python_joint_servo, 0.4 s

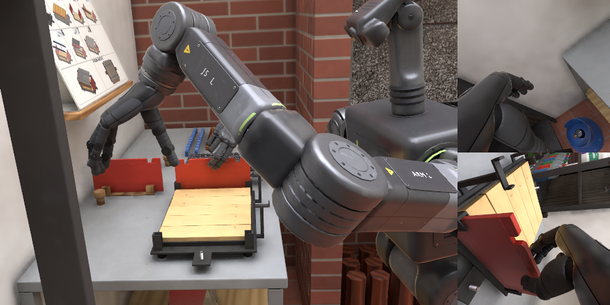R joints -2 58 45 118 100 -86 -79, 390 -415 944, 61 -7 -79, 14 99 2, 25, tips 15 27 125, 24 66 125, 7 67 125, -10 41 65, -22 40 59. L joints 115 27 -67 83 79 -95 42, 556 94 1136, -5 -3 -100, -97 23 4, 96, tips 15 12 123, 21 -106 124, 4 -106 125, -13 -107 122, -28 -104 102. Torso joints 203. Base. Camera 491 776 1364, -11 -94 -31, -99 14 -5
right.servo_j([-0.043, 1.005, 0.781, 2.065, 1.747, -1.505, -1.380])
right.gripper.move(0.025)
right.move_thumb(0.015, 0.027, 0.125)
right.move_index(0.024, 0.066, 0.125)
right.move_middle(0.007, 0.067, 0.125)
right.move_ring(-0.010, 0.041, 0.065)
right.move_little(-0.022, 0.040, 0.059)
left.servo_j([2.008, 0.479, -1.175, 1.447, 1.387, -1.663, 0.734])
left.gripper.move(0.096)
left.move_thumb(0.015, 0.012, 0.123)
left.move_index(0.021, -0.106, 0.124)
left.move_middle(0.004, -0.106, 0.125)
left.move_ring(-0.013, -0.107, 0.122)
left.move_little(-0.028, -0.104, 0.102)
torso.move(0.203)
base.move(0.000, 0.000, 0.000)

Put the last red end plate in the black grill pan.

right.servo_j([0.006, 1.081, 0.793, 2.049, 1.801, -1.523, -1.320])
right.move_thumb(0.015, 0.026, 0.125)
right.move_ring(-0.010, 0.041, 0.066)
right.move_little(-0.021, 0.039, 0.060)
